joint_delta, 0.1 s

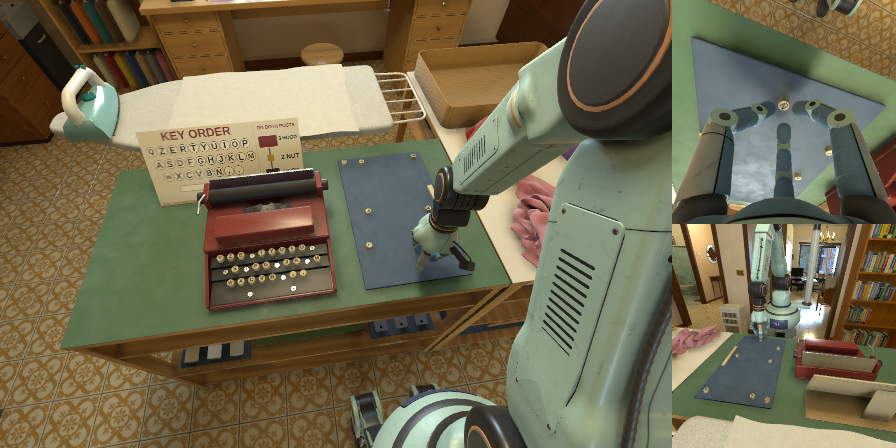R joints 9 22 129 4 21 -92, 347 -57 869, 0 0 -100, 18 98 0, 24, tips 0 -20 146, 17 10 147, -17 10 146. Torso joints 277. Base. Head -8 56. Camera 43 200 1515, 55 -8 -83, -14 -99 0

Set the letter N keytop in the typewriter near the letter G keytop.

R500519499503482497501t500500500i500501500m500500500 B500500500 E500499
